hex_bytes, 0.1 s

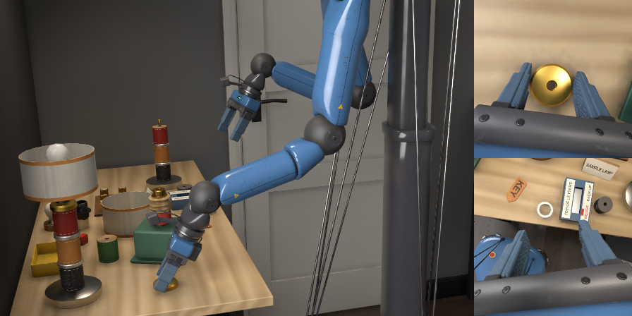R -41 415 1824, -49 87 -9, -49 -19 85, 68. L -199 641 1312, -50 87 -1, -2 0 100, 57. Base. Camera 659, -1 26 96, 100 4 0

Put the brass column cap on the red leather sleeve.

80080080080080080045F84C7FF78180080080080E800800800
